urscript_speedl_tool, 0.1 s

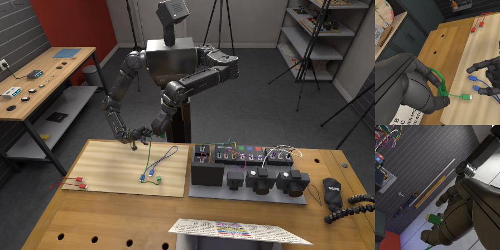R -193 706 670, 54 -25 -81, 77 -25 59, 30, tips 13 10 104, 13 69 105, 5 37 62, -8 34 55, -18 32 50. L -141 629 639, -2 99 10, 70 -6 71, 7, tips 13 -24 104, 13 -51 106, 6 -38 53, -9 -36 47, -18 -35 43. Base. Camera 925, -2 68 74, 100 4 0

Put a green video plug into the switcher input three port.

speedl(in_tool([-0.011, -0.105, -0.020, 0.97, 0.74, 0.00]), a=5) # right
rq_move(159) # right
set_thumb([0.000, 0.000, 0.000]) # right
set_index([0.000, 0.000, 0.000]) # right
set_middle([0.000, 0.000, 0.000]) # right
set_ring([0.000, 0.000, 0.000]) # right
set_little([0.000, 0.000, 0.000]) # right
speedl(in_tool([0.008, -0.022, -0.112, 0.58, -0.53, 0.31]), a=5) # left
rq_move(255) # left
set_thumb([0.000, 0.000, 0.000]) # left
set_index([0.000, 0.000, 0.000]) # left
set_middle([0.000, 0.000, 0.000]) # left
set_ring([0.000, 0.000, 0.000]) # left
set_little([0.000, 0.000, 0.000]) # left
set_base([0.000, 0.000, 0.00])
